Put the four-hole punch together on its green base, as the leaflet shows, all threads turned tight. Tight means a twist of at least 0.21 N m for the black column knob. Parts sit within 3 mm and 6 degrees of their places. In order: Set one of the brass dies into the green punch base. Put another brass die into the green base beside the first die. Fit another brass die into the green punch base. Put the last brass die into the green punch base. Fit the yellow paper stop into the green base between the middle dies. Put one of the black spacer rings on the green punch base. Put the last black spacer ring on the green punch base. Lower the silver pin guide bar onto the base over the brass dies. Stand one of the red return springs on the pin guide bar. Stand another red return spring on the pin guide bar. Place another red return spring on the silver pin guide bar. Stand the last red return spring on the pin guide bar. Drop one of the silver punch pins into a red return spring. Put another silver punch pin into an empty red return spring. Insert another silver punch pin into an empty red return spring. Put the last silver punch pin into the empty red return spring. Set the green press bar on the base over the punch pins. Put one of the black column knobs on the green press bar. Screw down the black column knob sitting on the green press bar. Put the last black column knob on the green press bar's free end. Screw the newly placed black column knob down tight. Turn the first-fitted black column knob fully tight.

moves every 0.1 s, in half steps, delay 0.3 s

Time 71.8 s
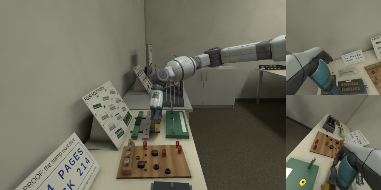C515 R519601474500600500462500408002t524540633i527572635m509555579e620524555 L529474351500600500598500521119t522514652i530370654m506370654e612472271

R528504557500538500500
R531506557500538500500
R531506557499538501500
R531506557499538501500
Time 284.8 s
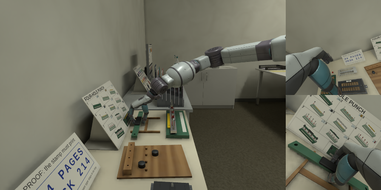C515 R491615512493600500401493508034t522530653i534584655m509585654e620524555 L529474352500600500598500521119t522514652i530370654m506370654e611473272

Rt500507498i499493498m500497498
Rt501515496i499489497m500493497
Rt502521494i498488497m499491497
hold
Ri499488497m499492497
Ri499488497
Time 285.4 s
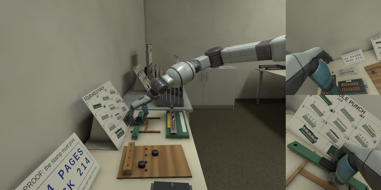C515 R491615512493600500401493508027t522533653i534581654m509581654e620524555 L529474352500600500598500521119t522514652i530370654m506370654e611473272

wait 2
R500482500
R503462500
R513446498
R532440498
R558442500
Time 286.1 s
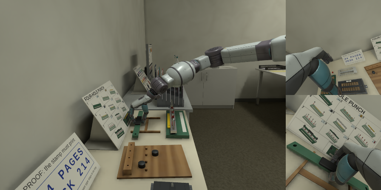C515 R491613512493600501401493508027t521534653i534580655m509581654e620524555 L529474352500600500598500521119t522514652i530370654m506370654e611473272

R578442500500502500500
R589446500
R593448498500502497500
R593452498500502497500e571470532
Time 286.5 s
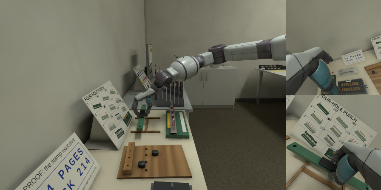C515 R499602512493600501401493508027t521534653i534580655m509581654e627520560 L529474351500600500598500521119t522514652i530370654m506370654e611473272

R593452498
R595454499500502497500
R598460499
R596466498500502497500
